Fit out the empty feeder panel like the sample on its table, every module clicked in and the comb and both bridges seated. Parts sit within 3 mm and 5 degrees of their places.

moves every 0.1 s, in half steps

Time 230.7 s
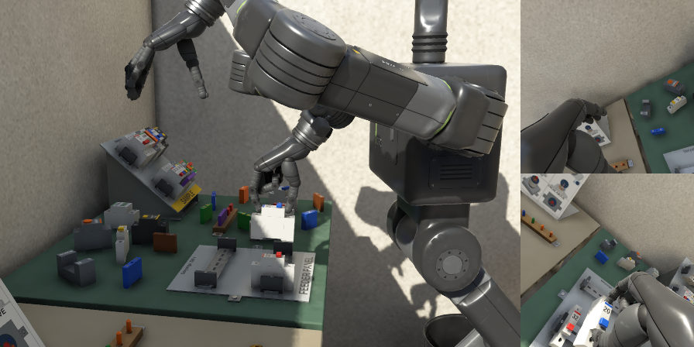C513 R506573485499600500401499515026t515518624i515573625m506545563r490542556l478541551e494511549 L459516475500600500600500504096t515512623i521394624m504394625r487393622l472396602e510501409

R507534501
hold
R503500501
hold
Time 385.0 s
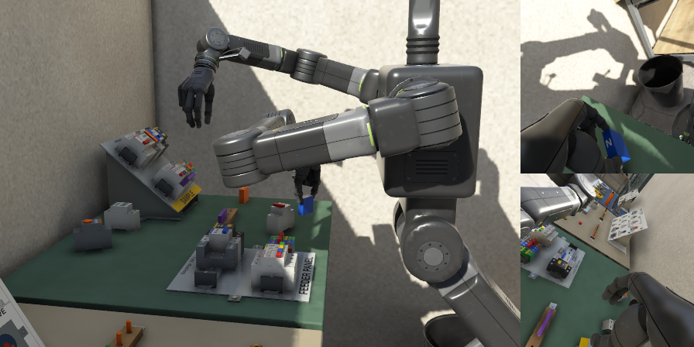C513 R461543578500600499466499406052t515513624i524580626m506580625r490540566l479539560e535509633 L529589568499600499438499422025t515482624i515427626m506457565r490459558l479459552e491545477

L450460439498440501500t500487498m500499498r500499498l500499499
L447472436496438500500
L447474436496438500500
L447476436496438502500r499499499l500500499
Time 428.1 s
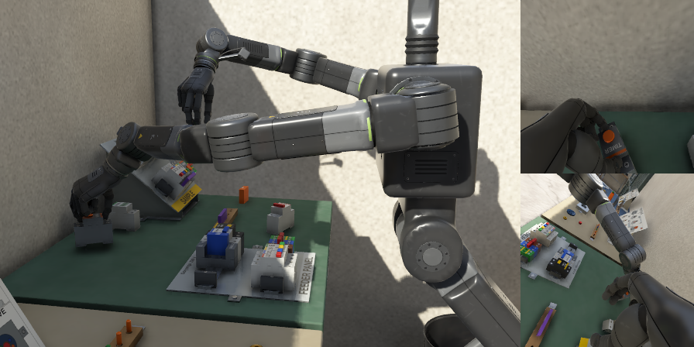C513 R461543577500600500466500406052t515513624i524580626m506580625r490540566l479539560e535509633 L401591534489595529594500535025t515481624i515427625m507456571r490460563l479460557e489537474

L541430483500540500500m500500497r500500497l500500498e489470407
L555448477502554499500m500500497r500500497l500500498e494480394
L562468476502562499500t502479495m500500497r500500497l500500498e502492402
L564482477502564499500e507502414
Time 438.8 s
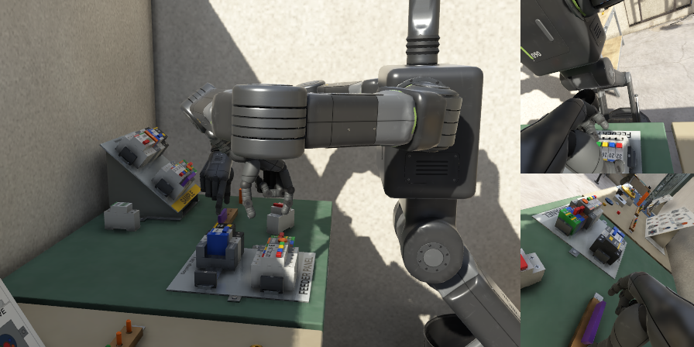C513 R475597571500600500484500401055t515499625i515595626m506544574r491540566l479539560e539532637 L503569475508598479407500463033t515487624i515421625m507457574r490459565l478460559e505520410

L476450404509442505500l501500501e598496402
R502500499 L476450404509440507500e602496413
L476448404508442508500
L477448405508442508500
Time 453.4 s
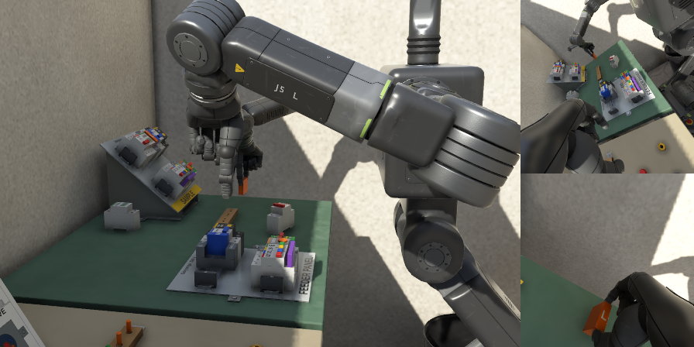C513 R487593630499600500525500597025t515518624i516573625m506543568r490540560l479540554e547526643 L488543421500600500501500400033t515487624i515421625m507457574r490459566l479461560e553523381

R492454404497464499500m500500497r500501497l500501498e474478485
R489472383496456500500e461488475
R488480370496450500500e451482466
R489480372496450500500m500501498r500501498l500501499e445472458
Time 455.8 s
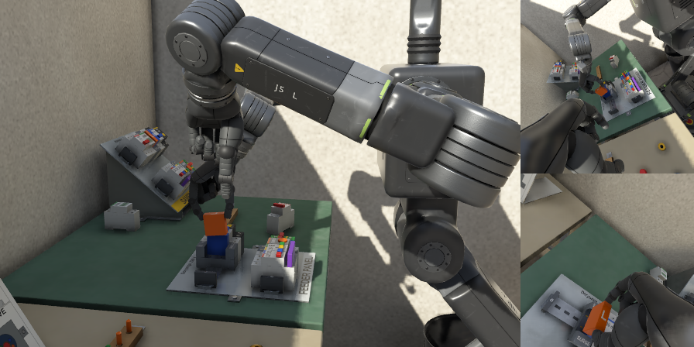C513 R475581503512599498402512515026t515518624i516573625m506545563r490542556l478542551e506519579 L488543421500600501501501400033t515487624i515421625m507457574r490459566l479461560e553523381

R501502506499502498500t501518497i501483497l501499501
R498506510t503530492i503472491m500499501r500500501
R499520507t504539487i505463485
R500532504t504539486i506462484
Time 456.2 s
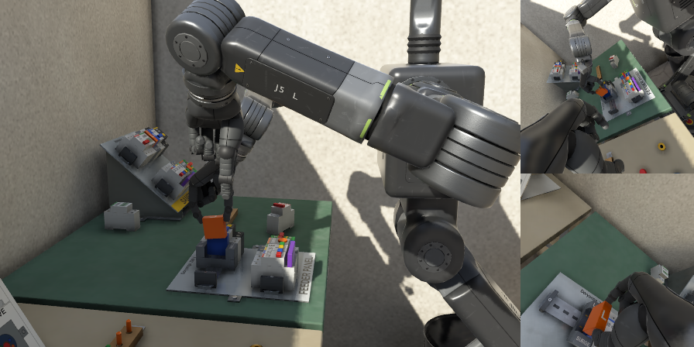C513 R475584504513599498402513516024t515519624i516572625m506544564r490542557l478541552e506521579 L488543421500600501501501400033t515487624i515421625m507457574r490459566l479461560e553523381

R502532504t504540486i506461484m500501500r499501499
R502520504500500500500m500501499
R498510505l500501499
R495502504501500502500
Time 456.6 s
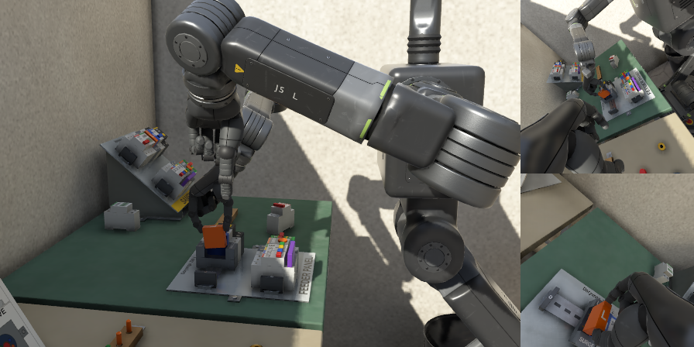C513 R474588504513599498402513516024t516519624i515572625m506545563r490543556l478542551e505524579 L488543421500600501501501400033t515487624i515421625m507457574r490459566l479461560e553523381

R502502504502500510500
R507504501503500518500
R509506501503500518500
R509510501501500513500
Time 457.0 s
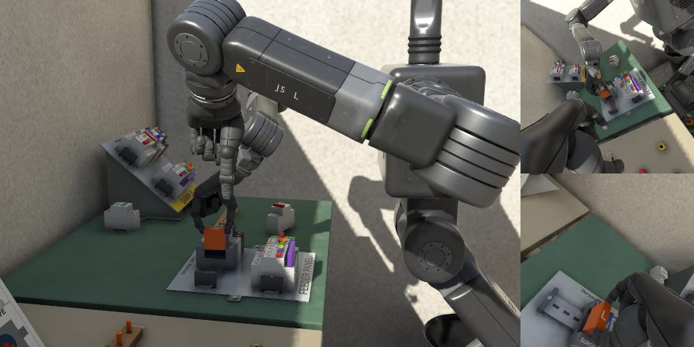C513 R476590504503600500401503516025t516519624i515572625m506545563r490543556l478542551e505524578 L488543421500600501501501400033t515487624i515421625m507457574r490459566l479461560e553523381

R505518502501502506500
R503526503
R502532504500504500500e500536496
R501532502500506500500e501544493
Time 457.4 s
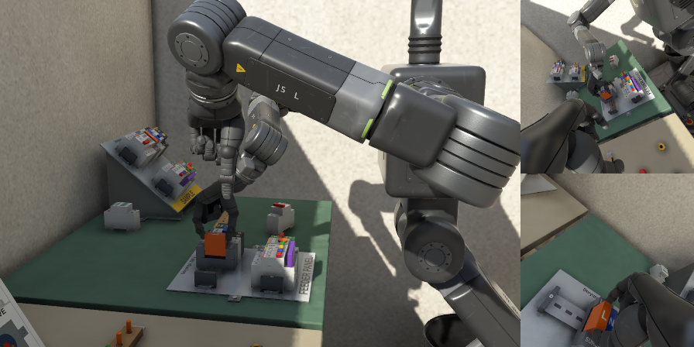C513 R476593504500600499402500518024t515519624i515572625m506545563r490543556l478542551e505527578 L488543421500600501501501400033t515487624i515421625m507457574r490459566l479461560e553523381

R502528504e501534493
hold
R502516504
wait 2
R502506504t503533490i505468489
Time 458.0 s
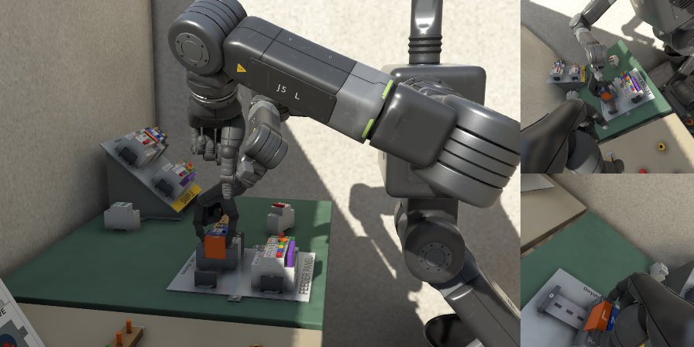C513 R476594504500600500402500520024t515519624i516572625m506545563r490543556l478542551e506530577 L488543421500600501501501400033t515487624i515421625m507457574r490459566l479461560e553523381

R502496504500500500500t503528492i504472491
R501496502t501524494i501476493
Rt499522495i498478494
Rt500520496i500481495
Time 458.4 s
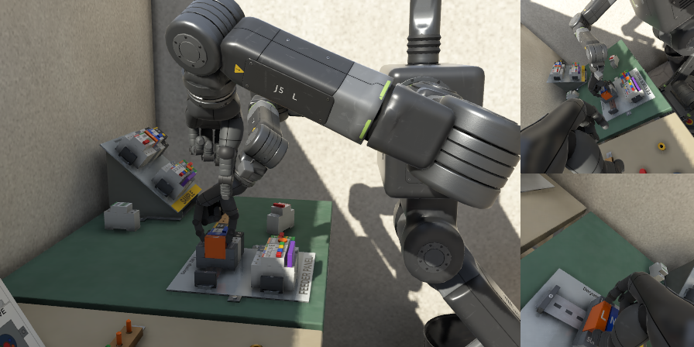C513 R476594504500600500402500520025t515518624i516572625m506545563r490543556l478542551e505530578 L488543421500600501501501400033t515487624i515421625m507457574r490459566l479461560e553523381

Rt502518497i501482496
Rt502517497i501483496
Ri501484497
Rt501513498i501488498
Rt500504499i500496499
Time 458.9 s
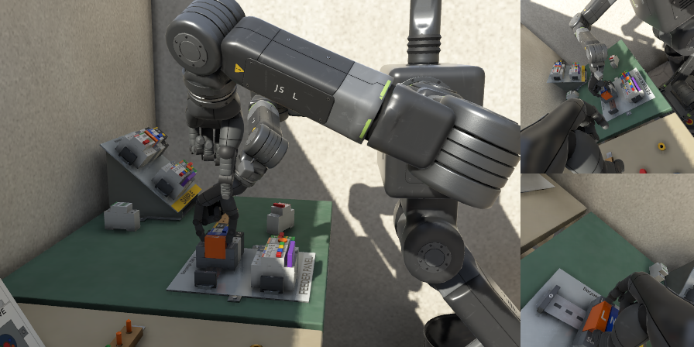C513 R476594504500600500402500519026t515518625i515573626m506545563r490543556l478542551e506530578 L488543421500600501501501400033t515487624i515421625m507457574r490459566l479461560e553523381

R501500502t500499500i501500500e501514497
Rt500499500i500501500
Rt500498500i500502500
Rt500498500i500502500
R503496501t500495500i500505500m500499502r500499501l500499501
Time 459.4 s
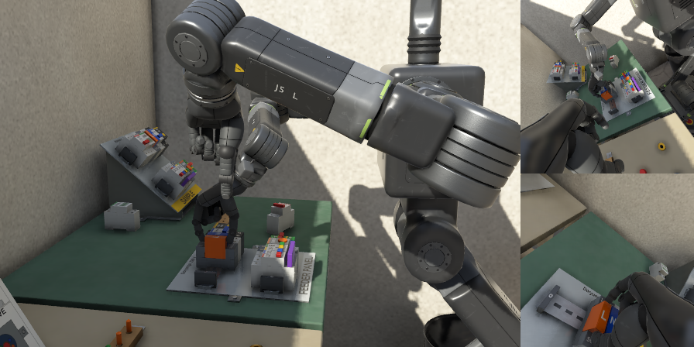C513 R476594504500600500402500519030t515515624i516575626m506545563r490543556l478542551e506532578 L488543421500600501501501400033t515487624i515421625m507457574r490459566l479461560e553523381

R503480501t500497500i500505500m500499505r500499502l501497503e500504500
R501462502m500500506r500498506l501497504
R501462502m500500506r500499504l501499505
R501470502t500501500m500500506r500499507l500500503
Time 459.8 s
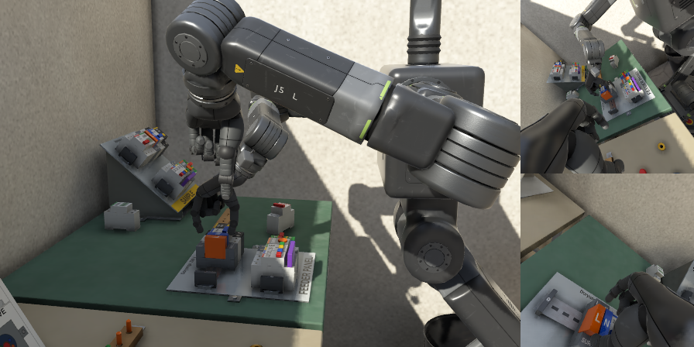C513 R476589504500600500402500520035t515512624i516580626m506544569r490541561l479539555e506531579 L488543421500600501501501400033t515487624i515421625m507457574r490459566l479461560e553523381

R503486501m500499505l500500502
Ri499500500r500499503l500500502
Rr500500502
Rl501500502
hold
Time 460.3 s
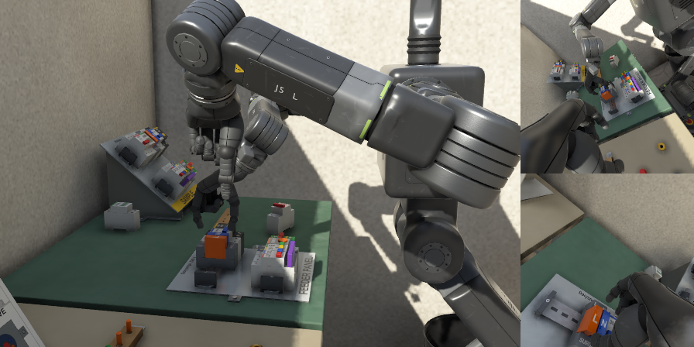C513 R476587504500600500402500519034t515513624i515580626m506543574r490540566l479539559e506530579 L488543421500600501501501400033t515487624i515421625m507457574r490459566l479461560e553523381

Rt500499500i501502500m500500501
Rt500494501i502508501m499501512
Rt500485501i505517501m498512533
Rt500479499i506520499m499542546
Rt500482497i507516497m501554537
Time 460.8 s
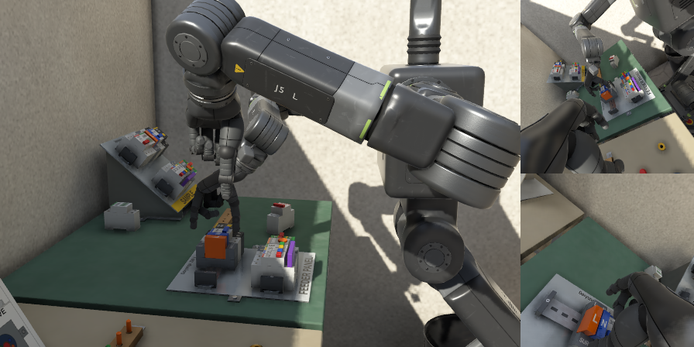C513 R476587504500600500402500519063t515499625i519597627m504557609r490540566l479539559e506530579 L488543421500600501501501400033t515487624i515421625m507457574r490459566l479461560e553523381

Rm502544518
Rt500495499m501527502
hold
hold
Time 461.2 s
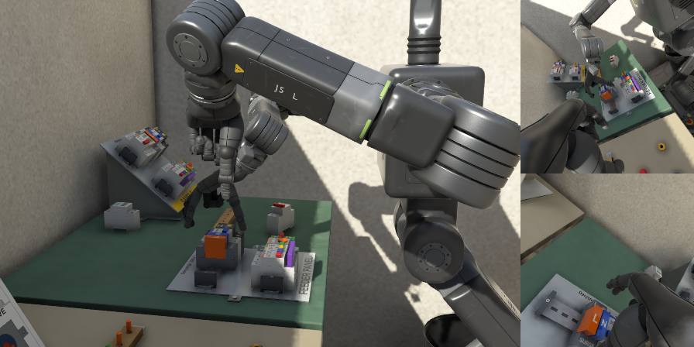C513 R476587504500600500402500519096t515488623i524606624m506605626r490540566l479539559e506530579 L488543421500600501501501400033t515487624i515421625m507457574r490459566l479461560e553523381

hold
hold
hold
R488474514t500509501i500491501m500495500
R473450529t500514501i500485501m500489500
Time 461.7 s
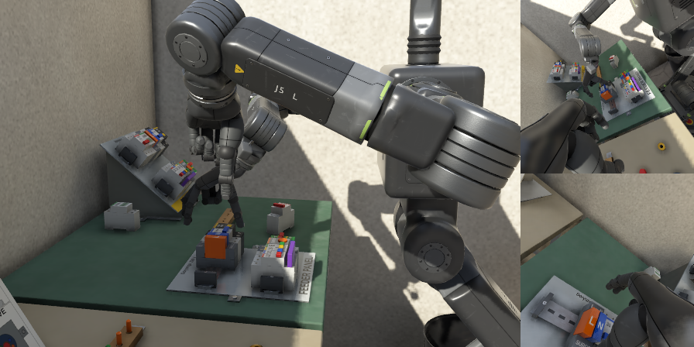C513 R474584506500600500402500519094t515493624i524600625m506603625r490540566l479539559e506529580 L488543421500600501501501400033t515487624i515421625m507457574r490459566l479461560e553523381

R447446555t500515501i500485501m500488500
R423458579t500512500i500494500m500488500
R408464591t500506500i500494500m500489500e512476560
R408466591t500504500m500495500e513476551
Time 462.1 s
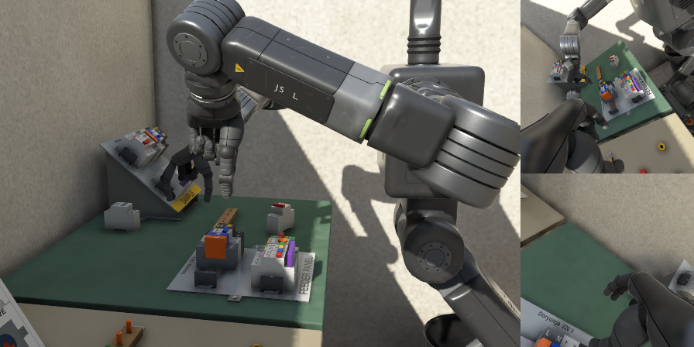C513 R458575521500600500402500520066t515507624i524588625m506588625r490540566l479539559e508524591 L488543421500600501501501400033t515487624i515421625m507457574r490459566l479461560e553523381

R410466590501500502500i500499500m501500500e512482545
R410466590t500506500i500498500m500499500r500500499e511488537
R410466590t500501500i500499500m500498500e509490527
R410462590501498502500t500503500i500497500e508486518
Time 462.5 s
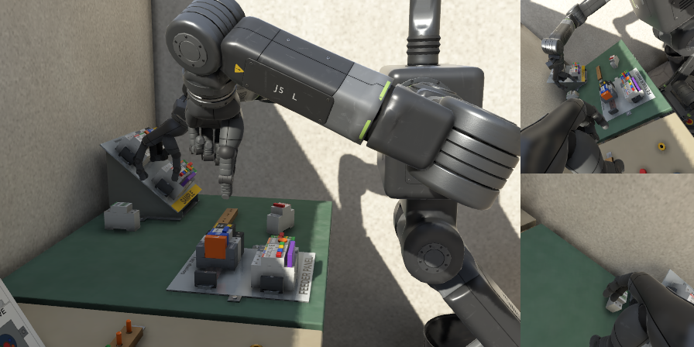C513 R439568540500600500402500519061t515510624i524585625m506587625r490540566l479539559e510521600 L488543421500600501501501400033t515487624i515421625m507457574r490459566l479461560e553524381

R413466591t500497500i500500501e503488507
R410466590t500498500i500501500
R408466591i500501500
R415470586
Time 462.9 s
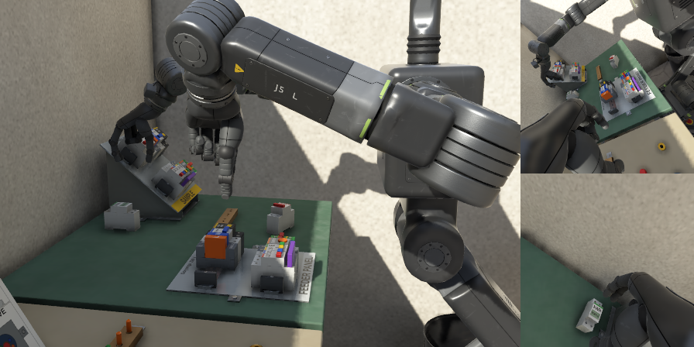C513 R419562559500600500402500519062t515509624i524586625m506586625r490540566l479539559e510519599 L488543421500600500501500400033t515487624i515421625m507457574r490459566l479461560e553523381

R429488574
R447510555
R471540530
R490558513
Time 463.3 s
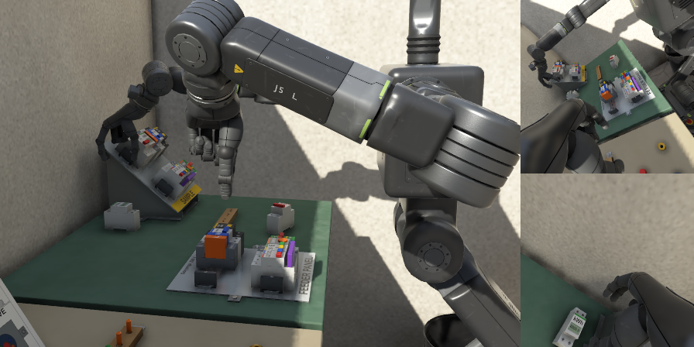C513 R409566569500600500402500518062t515509624i524586625m506586625r490540566l479539559e508521592 L488543421500600501501501400033t515487624i515421625m507457574r490459566l479461560e553523381

R499568503
R501568502
R503568501e498528496
R503566501
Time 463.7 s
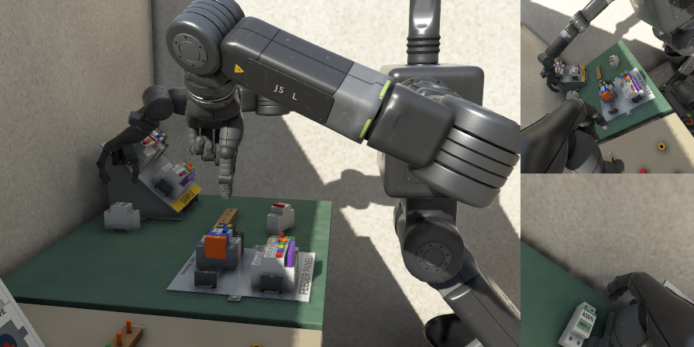C513 R409581569500600501402500519062t515509624i524586625m506586625r490540566l479539559e508529592 L488543421500600501501501400033t515487624i515421625m507457574r490459566l479461560e553523381

R503564501
R503558501
R503536501
hold
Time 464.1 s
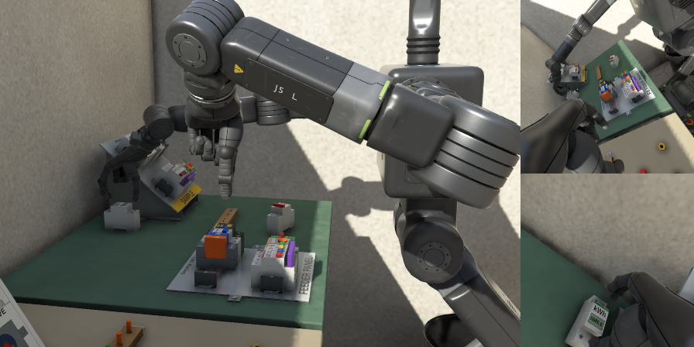C513 R409591569500600501402500519062t515509624i524586625m506586625r490540566l479539559e508534591 L488543421500600501501501400033t515487624i515421625m507457574r490459566l479461560e553523381

hold
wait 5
R503496503
hold
hold
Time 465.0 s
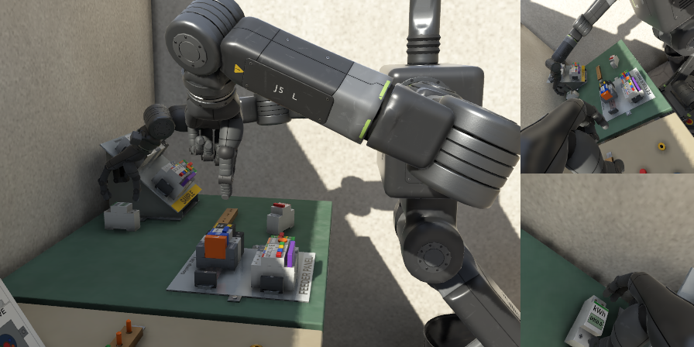C513 R409591569500600501402500519062t515509624i524586625m506586625r490540566l479539559e508534591 L488543421500600501501501400033t515487624i515421625m507457574r490459566l479461560e553523381

hold
R500510500500498500500t500503500i500497500m500497500
R499522498t500505500i500495500m500495500
R501526497i500495500m500495500
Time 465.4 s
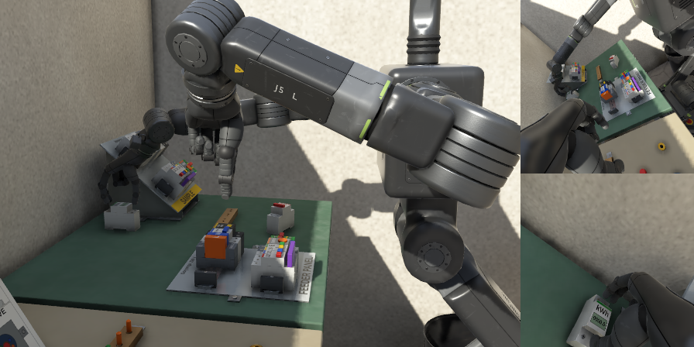C513 R409594569500600501402500518056t515512624i524582625m506583625r490540566l479539559e508536590 L488543421500600501501501400033t515487624i515421625m507457574r490459566l479461560e553523381

R503520501498500501500t500504500i500495500m500495500
R503510501t500504500i500495500m500495500
R503506503t500504500i500495500m500495500
R503502501t500504500i500495500m500495500
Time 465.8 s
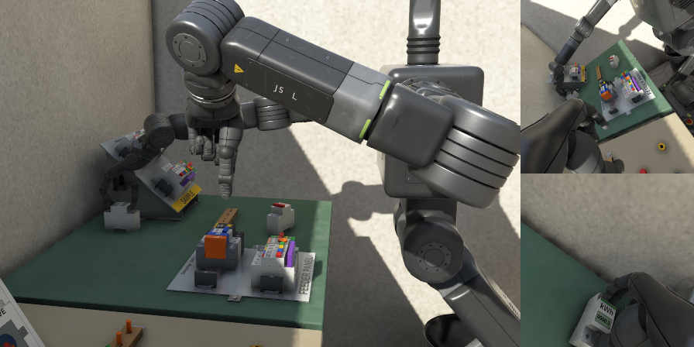C513 R409596569499600500402500518045t515516624i524577625m506577625r490540566l479539559e508537589 L488543421500600501501501400033t515487624i515421625m507457574r490459566l479461560e553523381

Rt500504500i500495500m500495500
Rt500504500i500501500m500501500
Ri500498499m500499499
R503498501t501512498i499494499m500495499r500500498l500500498
R503492501t502519496i499490498m500490497r500500497
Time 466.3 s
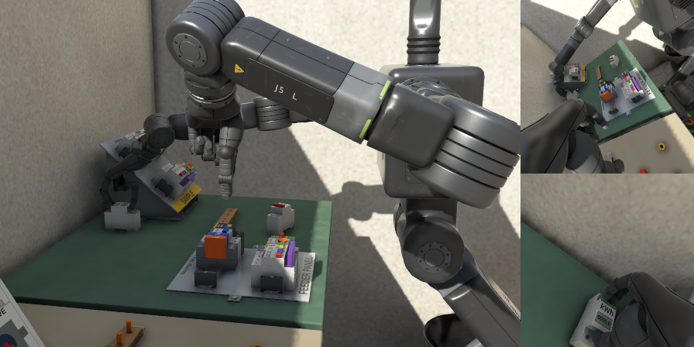C513 R409597569500600500402500518042t515518625i524575625m506575625r490540565l479539559e508538589 L488543421500600501501501400033t515487624i515421625m507457574r490459566l479461560e553523381

R503464501t502519496i499490499r500500497l501500497
R501432502500500500500t502520495i499488498m500489497r500500497
R501406502r500500497l501501498
R503398501r500500497l500500498e496446506
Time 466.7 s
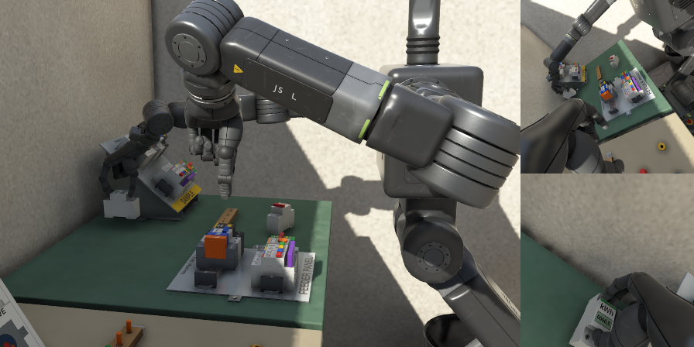C513 R409585569500600500402500518040t515519624i524574625m506574625r490540561l479540555e508532591 L488543421500600501501501400033t515487624i515421625m507457574r490459566l479461560e553523381

R503394503r500500497l500500498e497442503
R507400497
R528422473r500501497l500501498
R552448448
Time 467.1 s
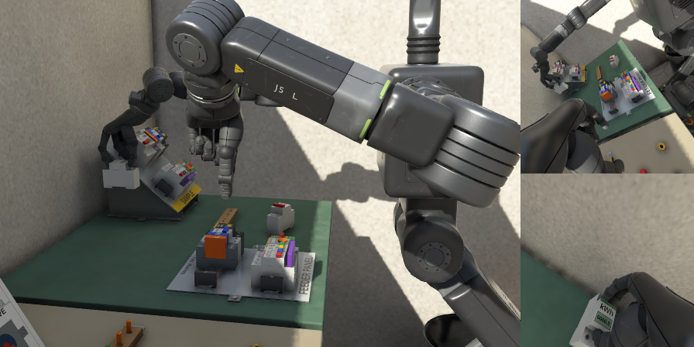C513 R411566566500600500402500518040t515519624i524574625m506574625r490540558l479540553e508522594 L488543421500600501501501400033t515487624i515421625m507457574r490459566l479461560e553523381

R575478425
R588500410r500501499l500501499e508490523
R592510404499498498500e504492509
R591512403e497496493
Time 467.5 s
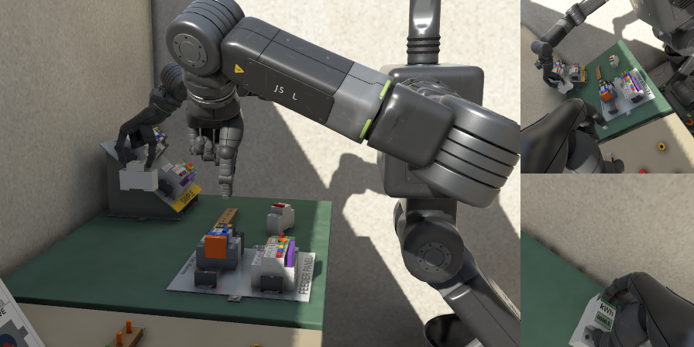C513 R428565549499600500402499517040t515519624i524574625m506574625r490542557l478541551e510519599 L488543421500600501501501400033t515487624i515421625m507457574r490459566l479461560e553523381

R592512400r499501499e496498484
R592514400e489502470
R593512402e488500462
R594512404e486502452
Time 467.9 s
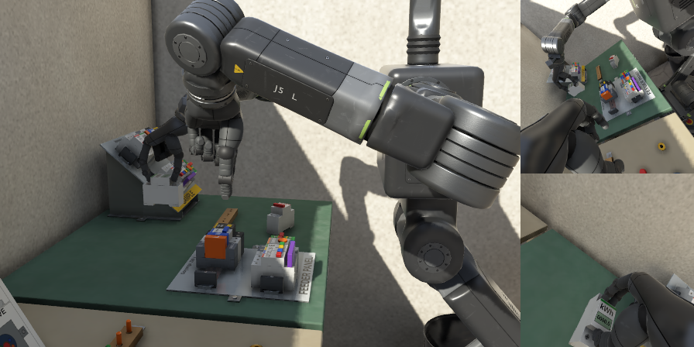C513 R446568528500600500401500517040t515519624i524574625m506574625r489542556l478542551e509520594 L488543421500600501501501400033t515487624i515421625m507457574r490459566l479461560e553523381

R594510404500498500500e486498441
R592510404
R590512405
R584514412
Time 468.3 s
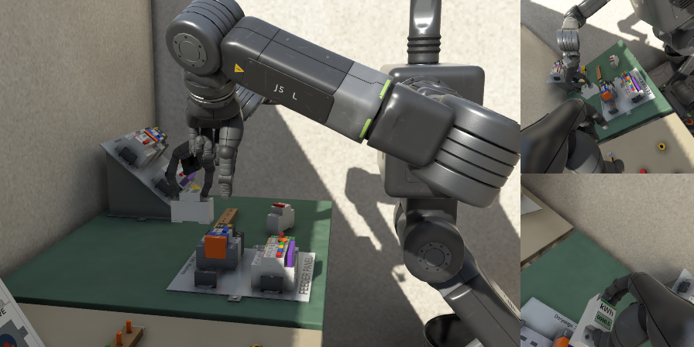C513 R465571507499600500401499516040t515519624i524574625m506574625r489542556l478542551e506520582 L488543421500600501501501400033t515487624i515421625m507457574r490459566l479461560e553523381

R565522433499498498500
R543528458
R519520483
hold
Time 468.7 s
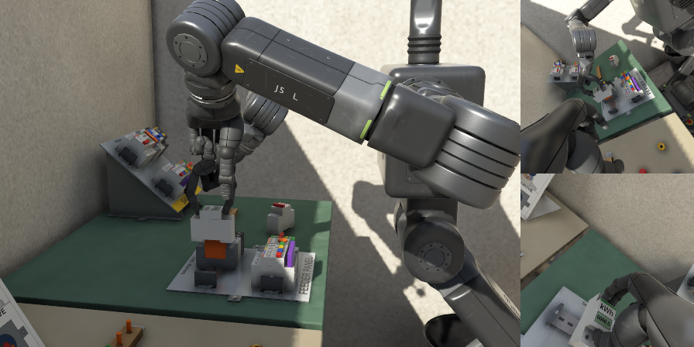C513 R475576496500600500401500516040t515519624i524574625m506574625r489542556l478542551e505524573 L488543421500600501501501400033t515487624i515421625m507457574r490459566l479461560e553523381

R501498502
hold
hold
hold
R501498502499500503500e499494494
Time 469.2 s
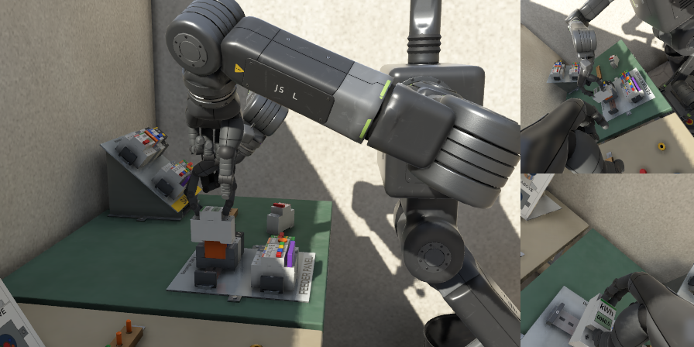C513 R475576496500600500401500516040t515519624i524574625m506574625r489542556l478542551e505524572 L488543421500600501501501400033t515487624i515421625m507457574r490459566l479461560e553523381

R499506503e500502500
R501530502499500503500e500536496
R501552502e502560495
R501566502e506576498
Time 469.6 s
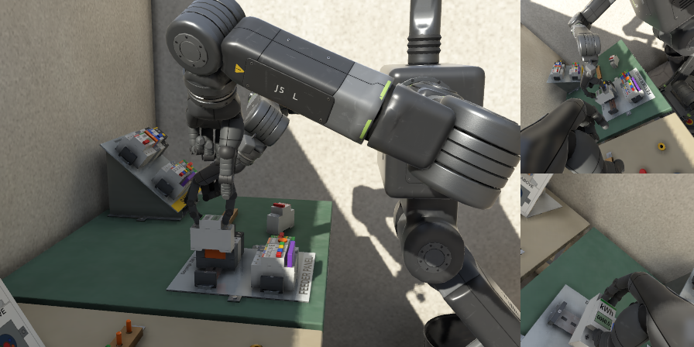C513 R475583496499600499401499516040t515519624i524574625m506574625r489542556l478542551e505530573 L488543421500600501501501400033t515487624i515421625m507457574r490459566l479461560e553523381

R501564502e508566499
R502546504e508548499
R502528506e507534501
R502522506e507536501
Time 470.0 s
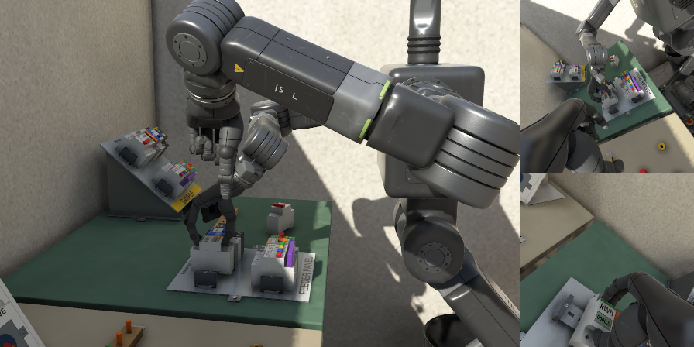C513 R475593497499600499401499516040t515519624i524574625m506574625r489542556l478542551e507541573 L488543421500600501501501400033t515487624i515421625m507457574r490459566l479461560e553523381

R502528504
R501530502
R502536504e509532496
R502536504
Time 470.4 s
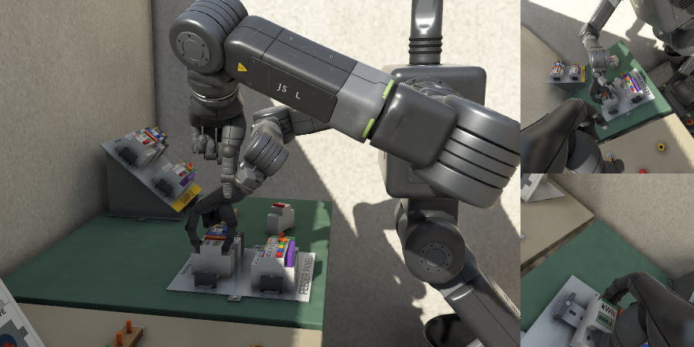C513 R475596497497600499401498516039t514518624i524573625m506573624r489542556l478542551e508546573 L489542421500600501501501400033t515487624i515421625m507457574r490459566l479461560e553523381

R502532504
L496500500500500500500
hold
hold
